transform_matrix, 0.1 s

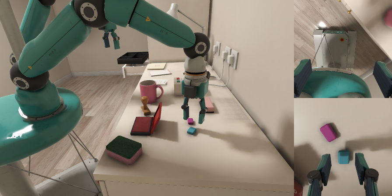R 454 -575 55, 1 0 -100, 29 -96 0, 41. L 431 -82 249, 0 0 -100, 0 -100 0, 96. Camera 50 -881 367, 52 74 -42, 79 -61 -8
right matrix: 0.956 0.293 0.008 0.454 0.293 -0.956 -0.001 -0.575 0.008 0.003 -1.000 0.055; gripper: 0.041
left matrix: 1.000 0.000 -0.001 0.431 0.000 -1.000 -0.001 -0.082 -0.001 0.001 -1.000 0.249; gripper: 0.096

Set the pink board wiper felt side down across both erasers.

right matrix: 0.905 0.423 0.046 0.496 0.424 -0.906 -0.006 -0.558 0.039 0.025 -0.999 0.074; gripper: 0.068
